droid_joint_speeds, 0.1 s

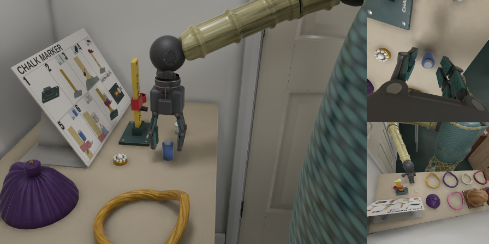R joints 102 15 68 102 103 68 108, 643 129 55, -7 4 -100, -44 -90 0, 56. Torso joints 567. Camera -90 351 518, 83 -30 -47, -34 -94 1

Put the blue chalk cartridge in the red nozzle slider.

[-0.02, -0.01, -0.02, -0.01, -0.02, -0.02, 0.00, 0.50, 0.000]
